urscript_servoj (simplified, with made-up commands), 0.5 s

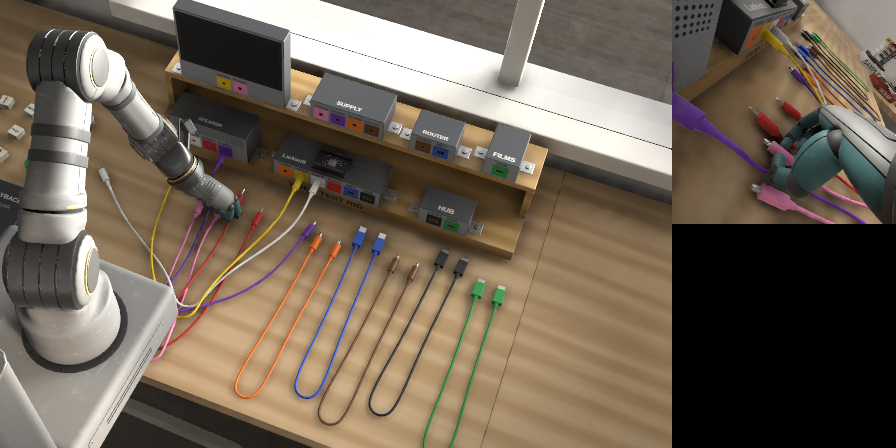R joints -20 47 -11 116 -52 34 157, 416 -45 779, 11 4 -99, -9 -99 -5, 0, tips 15 29 90, 16 46 92, 6 36 56. Torso joints 579. Base. Camera -401 -547 2160, 53 19 -83, 39 -92 4
servoj([-0.3433, 0.8232, -0.1890, 2.0287, -0.8996, 0.5976, 2.7356])
rq_move(254)
set_thumb([0.015, 0.029, 0.090])
set_index([0.016, 0.046, 0.092])
set_middle([0.006, 0.036, 0.056])
set_torso([0.579])
set_base([0.000, 0.000, 0.0000])

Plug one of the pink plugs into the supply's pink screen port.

servoj([-0.2472, 0.6619, -0.1399, 2.0871, -0.8911, 0.6389, 2.5817])
set_thumb([0.017, 0.048, 0.078])
set_index([0.020, 0.027, 0.078])
set_middle([0.006, 0.036, 0.054])
